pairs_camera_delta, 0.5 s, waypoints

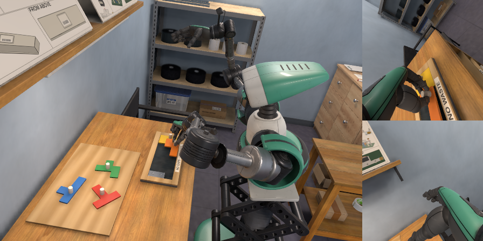R 1 -361 1274, -77 60 -21, -59 -56 57, 96, tips 15 -12 123, 21 106 124, 4 106 125, -13 107 122, -28 104 102. L -23 98 1317, -48 76 44, 6 53 -85, 9, tips 14 -32 125, 24 -55 126, 6 -56 125, -10 -43 56, -22 -42 51. Base. Camera 1684, 12 -84 -52

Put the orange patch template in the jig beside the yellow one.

R: position x=+0 y=+0 z=+0 rotation rx=+0.0 ry=+0.1 rz=+0.0 | L: position x=-1 y=+4 z=+1 rotation rx=+2.6 ry=+0.0 rz=+0.5 grip=-9 thumb thumb_x=+1 thumb_y=-10 thumb_z=-3 index index_x=-2 index_y=+8 index_z=-3 middle middle_x=+0 middle_y=+4 middle_z=-2 ring ring_x=+0 ring_y=+1 ring_z=+1 little little_x=+0 little_y=+0 little_z=+0 | base forward=+0 left=-1 turn_left=+0.0
